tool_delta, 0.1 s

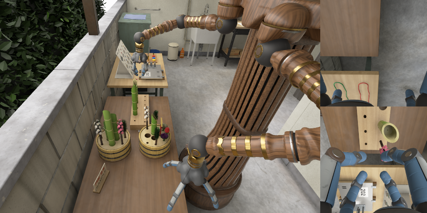R -137 684 1329, 0 100 -1, -76 0 65, 51, tips 0 -35 179, 35 0 179, 0 35 179, -35 0 179. L 166 776 411, 0 100 0, 65 0 76, 195, tips 0 136 159, 138 0 162, 0 -138 162, -138 0 162. Base. Camera 1004, 3 62 79, 100 -5 0

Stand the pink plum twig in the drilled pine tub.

R508530506499499500499t500500500i500500500m500500501r500500500 L500500500500500500500t500500500i500500500m500500500r500500500 B500500500
